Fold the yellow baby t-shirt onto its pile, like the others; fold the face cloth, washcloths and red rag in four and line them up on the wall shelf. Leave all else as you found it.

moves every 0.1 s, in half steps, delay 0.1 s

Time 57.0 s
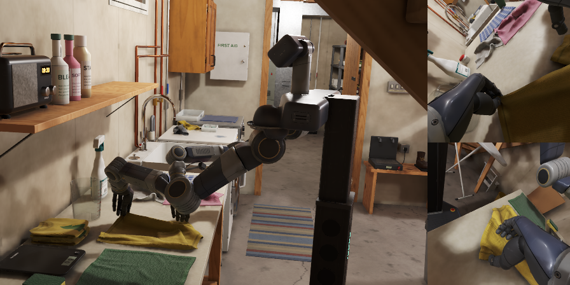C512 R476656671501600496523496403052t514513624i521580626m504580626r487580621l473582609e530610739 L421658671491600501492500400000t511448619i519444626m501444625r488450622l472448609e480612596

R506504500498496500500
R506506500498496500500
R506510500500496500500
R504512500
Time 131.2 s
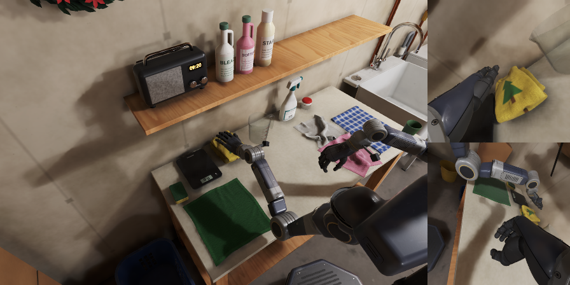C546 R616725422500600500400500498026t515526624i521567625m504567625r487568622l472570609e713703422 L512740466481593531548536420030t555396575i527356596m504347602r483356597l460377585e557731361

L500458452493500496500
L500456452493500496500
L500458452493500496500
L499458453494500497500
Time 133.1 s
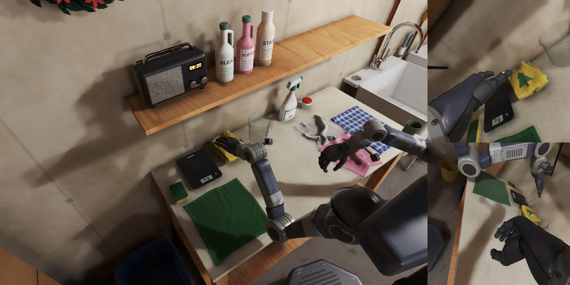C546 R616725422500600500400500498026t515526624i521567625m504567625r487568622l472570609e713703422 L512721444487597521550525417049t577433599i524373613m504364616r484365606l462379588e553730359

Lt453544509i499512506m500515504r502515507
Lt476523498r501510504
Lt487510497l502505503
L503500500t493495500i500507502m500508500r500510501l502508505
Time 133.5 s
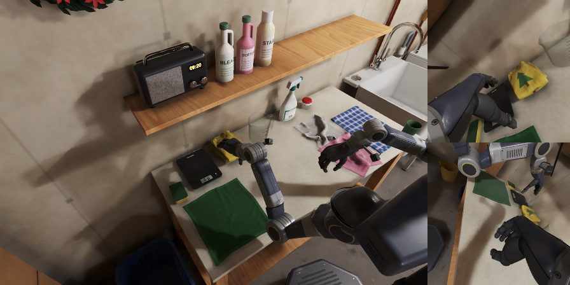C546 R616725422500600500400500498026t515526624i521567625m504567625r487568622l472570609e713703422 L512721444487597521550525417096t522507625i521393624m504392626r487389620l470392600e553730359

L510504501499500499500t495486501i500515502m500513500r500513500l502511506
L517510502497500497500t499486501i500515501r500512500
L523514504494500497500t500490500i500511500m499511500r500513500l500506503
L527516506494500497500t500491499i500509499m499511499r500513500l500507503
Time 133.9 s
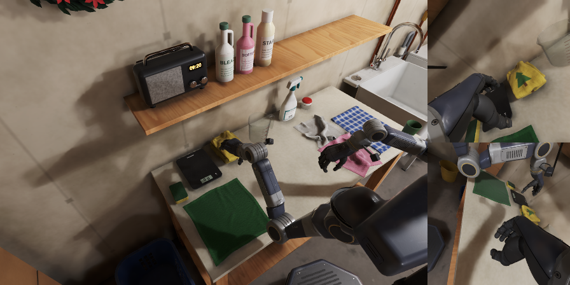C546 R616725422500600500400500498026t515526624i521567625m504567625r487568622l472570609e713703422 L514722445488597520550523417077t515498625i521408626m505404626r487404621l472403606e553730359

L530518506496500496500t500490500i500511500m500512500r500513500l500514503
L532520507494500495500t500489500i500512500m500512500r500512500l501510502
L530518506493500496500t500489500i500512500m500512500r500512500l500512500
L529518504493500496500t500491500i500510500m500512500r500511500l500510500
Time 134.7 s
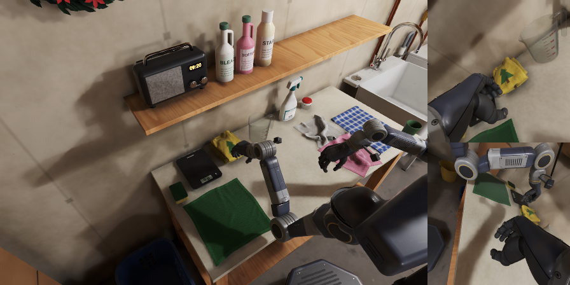C546 R616725422500600500400500498026t515526624i521567625m504567625r487568622l472570609e713703422 L526731447494599511551513415033t515477625i521429626m504428625r487429621l472427610e557731360

L519524509496500496500t500498500i500501500m500501500
L511528512496500496500t500493499i500503500m500502500
L506530514494500497500t500501500i500498500m500500501
L505528515496500499500e494496503
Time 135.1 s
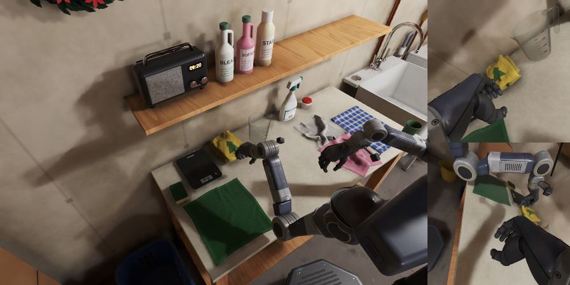C546 R616725422500600500400500498026t515526624i521567625m504567625r487568622l472570609e713703422 L530735449496600507552508415028t515475624i521432625m504430625r487430621l472428610e558732361

L506530514497500497500t500503501i500498500
L505532512496500496500
L505532515496500496500
L502528515497500497500
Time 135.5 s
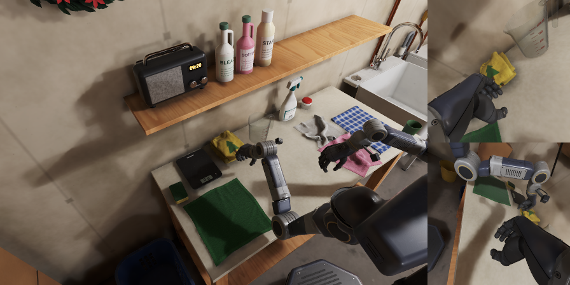C546 R616725422500600500400500498026t515526624i521567625m504567625r487568622l472570609e713703422 L532743453498600502552503414030t515476625i521431625m504430626r487430621l472428610e558731362

L498524517499500499500
L494520519
L494514516500500500500
L493508510
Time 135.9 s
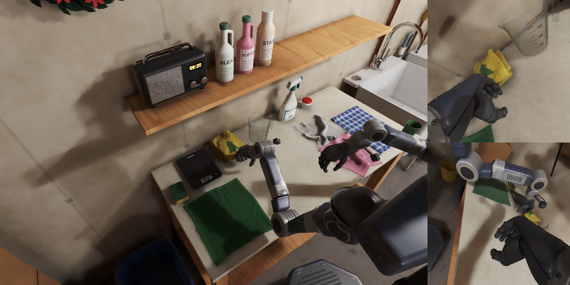C546 R616725422500600500400500498026t515526624i521567625m504567625r487568622l472570609e713703422 L531749457500600500552500414030t515476625i521431625m504430626r487430621l472428610e558730364

hold
hold
hold
hold
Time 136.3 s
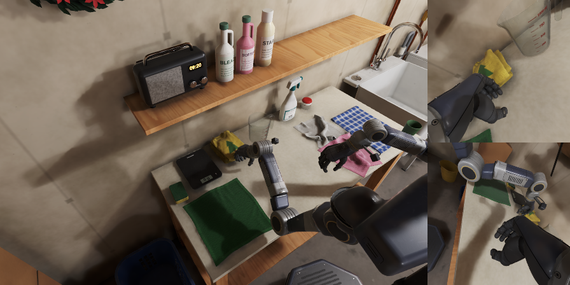C546 R616725422500600500400500498026t515526624i521567625m504567625r487568622l472570609e713703422 L530750458500600500552500414030t515476625i521431625m504430626r487430621l472428610e557729365

L501498499
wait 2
L496498504
L492498512
L489498515
L491500513
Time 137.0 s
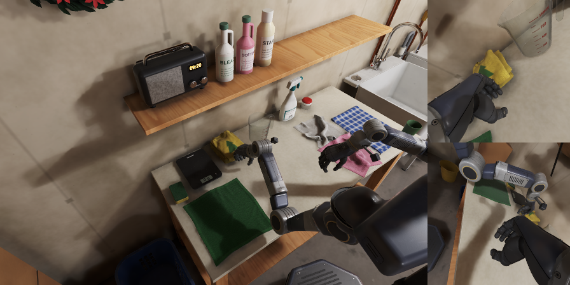C546 R616725422500600500400500498026t515526624i521567625m504567625r487568622l472570609e713703422 L529750460500600500552500414030t515476625i521431625m504430626r487430621l472428610e557728366

L491498513
L491498513
L491498513
L492498515m500500499
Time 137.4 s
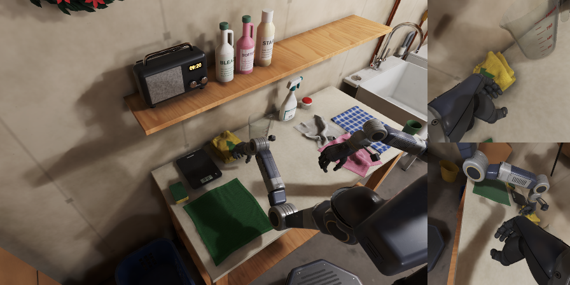C546 R616725422500600500400500498026t515526624i521567625m504567625r487568622l472570609e713703422 L527751463500600500552500414030t515476625i521431625m504431626r487430621l472428610e555726369

L495500509
L499500501
hold
hold
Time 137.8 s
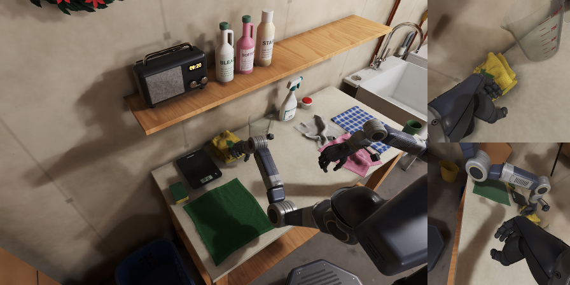C546 R616725422500600500400500498026t515526624i521567625m504567625r487568622l472570609e713703422 L526751466500600500552500414030t515476625i521431625m504431625r487430621l472428610e555725370

hold
L508496485m500499501
L513492471499502499500
L511484458500502500500
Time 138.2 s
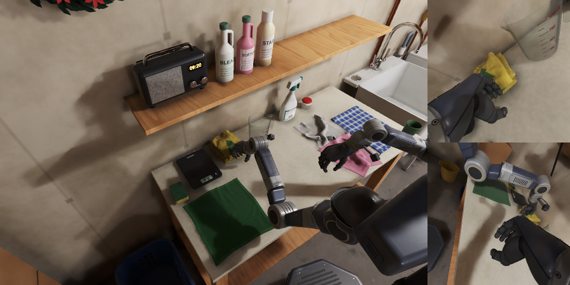C546 R616725422500600500400500498026t515526624i521567625m504567625r487568622l472570609e713703422 L527750464500600500552500414030t515476625i521431625m504431625r487430621l472428610e555726370

L502472450
L490464448501500501500
L480458450504500501500
L475456453504500501500
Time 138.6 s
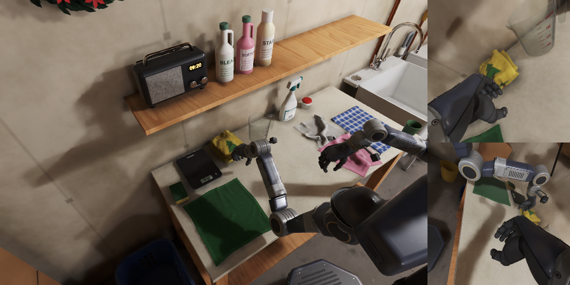C546 R616725422500600500400500498026t515526624i521567625m504567625r487568622l472570609e713703422 L527745455499600501551501414030t515476625i521431625m504430626r487430621l472428610e556729364

L475454453503500503500
L475454453503500503500
L476454452503500503500
L476454452503500503500
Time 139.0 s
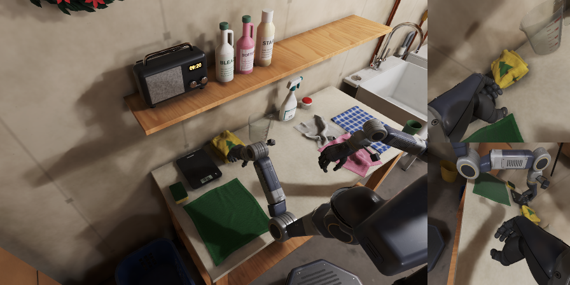C546 R616725422500600500400500498026t515526624i521567625m504567625r487568622l472570609e713703422 L520734444497600505551505414030t515476625i521431625m504430626r487430621l472428610e555730360

L476456454503500503500
L481464464
L486474474501500501500
L495486485
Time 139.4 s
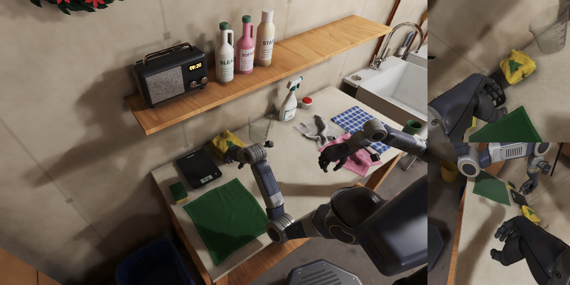C546 R616725422500600500400500498026t515526624i521567625m504567625r487568622l472570609e713703422 L515726435496600507551508414030t515476625i521431625m504430626r487430621l472428610e553730358

hold
hold
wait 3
L500500500
hold
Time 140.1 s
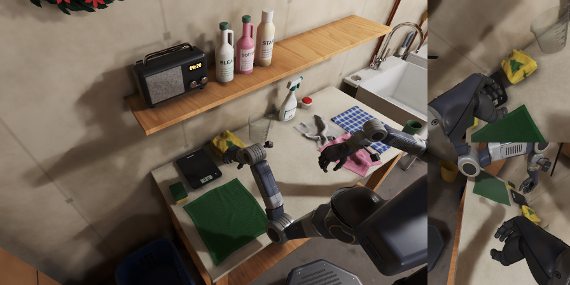C546 R616725422500600500400500498026t515526624i521567625m504567625r487568622l472570609e713703422 L515725434496600507551508414030t515476625i521431625m504430626r487430621l472428610e552730358

hold
hold
B499503502
B498512507
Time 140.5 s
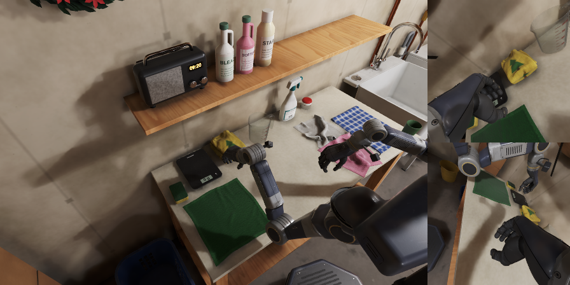C546 R616725422500600500400500498026t515526624i521567625m504567625r487568622l472570609e713703422 L515725435496600507551508414030t515476625i521431625m504430626r487430621l472428610e552730358

L500498497 B495524514
B492536521
B490546528
B488554532
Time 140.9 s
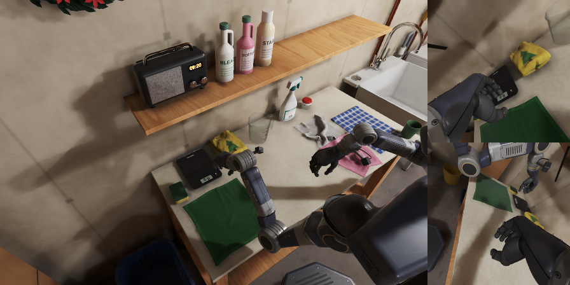C546 R601725416500600500400500494026t515526624i521567625m504567625r487568622l472570609e701703420 L500725423495600506555508417030t515476625i521431625m504430626r487430621l472428610e543730350

L498500496501500499500 B487559535
B487560536
B487558536
B487555533
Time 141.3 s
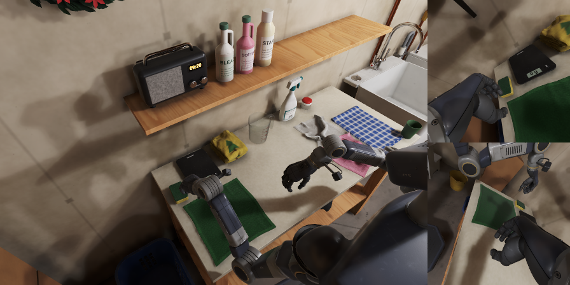C546 R569725397500600500401500483026t515526624i521567625m504567625r487568622l472570609e669703414 L467725394495600507564508423030t515476625i521431625m504430626r487430621l472428610e519730327

B489549529
B492540524
B494528518
B496516510
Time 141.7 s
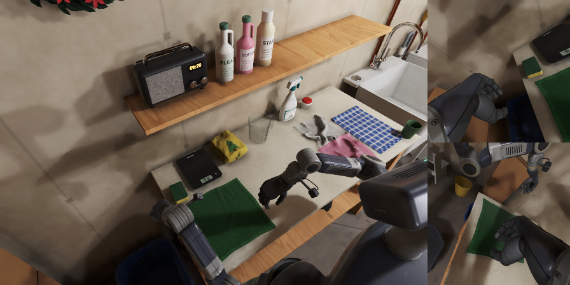C546 R547725382501600500403501475026t515526624i521567625m504567625r487568622l472570609e642703405 L446725371495600506569508428030t515476625i521431625m504430626r487430621l472428610e500730305

hold
hold
hold
hold
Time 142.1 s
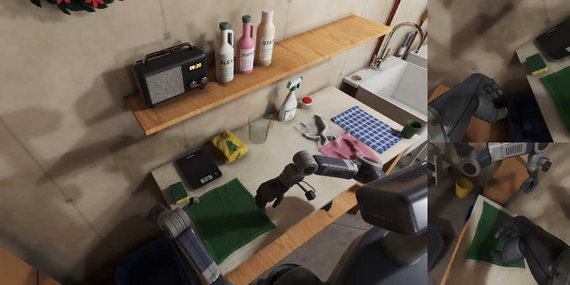C546 R544725379500600500404500474026t515526624i521567625m504567625r487568622l472570609e638703403 L443725366494600506570508429030t515476625i521431625m504430626r487430621l472428610e497730301

hold
hold
hold
hold
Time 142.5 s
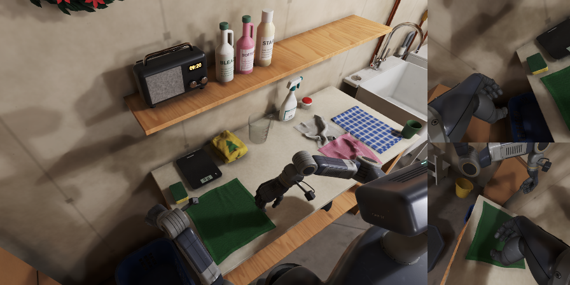C546 R543725379500600500404500474026t515526624i521567625m504567625r487568622l472570609e637703403 L442725366494600506571508430030t515476625i521431625m504430626r487430621l472428610e497730301

hold
hold
R496502507500508500500t500493500i500507500m500507500r500507500l500507500 L504502504500502500500t500505499i500495500m500495499r500495500l500495500
R490504518500516500500 L508504510
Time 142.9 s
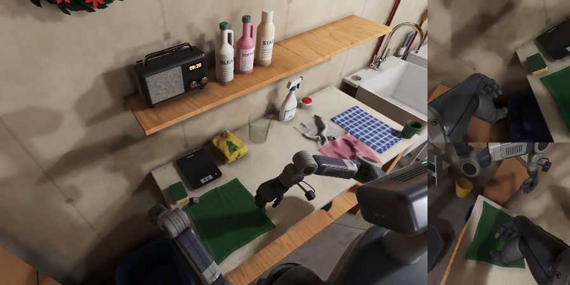C546 R543725379500600500403500474026t515526624i521567625m504567625r487568622l472570610e637703403 L442725366494600506570508430031t515476625i521431625m504430626r487430621l472428610e497730301

R483508531500524500500 L512506516499504499500t500504500m500496500
R479510541500530500500 L515508522499506499500
R477510544501532501500 L517510526499506499500
R478510542501534501500 L518510525499506499500
